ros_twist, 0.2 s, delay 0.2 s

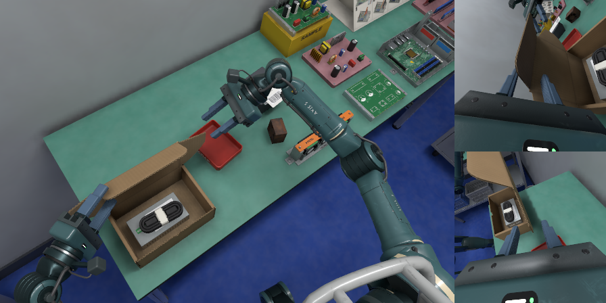R 602 -91 226, 8 78 -62, 99 -11 -1, 46. L 539 206 257, 57 -82 -11, -22 -2 -98, 46. Base. Camera 224 169 970, 35 -30 -89, -52 -85 9

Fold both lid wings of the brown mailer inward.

right_twist: {linear: {x: 0.000, y: 0.000, z: 0.000}, angular: {x: 0.00, y: 0.00, z: 0.00}}
right_gripper: {position: 0.046}
left_twist: {linear: {x: 0.008, y: 0.128, z: 0.010}, angular: {x: -0.08, y: 1.10, z: 0.05}}
left_gripper: {position: 0.046}
cmd_vel: {linear: {x: 0.000, y: 0.000}, angular: {z: 0.00}}
